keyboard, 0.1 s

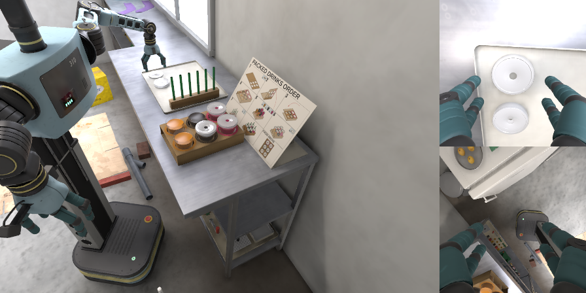R -329 509 286, 0 100 0, -100 0 5, 84, tips 18 -50 132, 19 50 131, -19 50 131, -19 -50 131. L -369 742 1414, 0 100 -1, 87 0 49, 92, tips 19 54 131, 19 -54 131, -19 -53 131, -19 54 131. Base. Camera 1698, 1 70 71, 100 -1 0

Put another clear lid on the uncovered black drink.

-
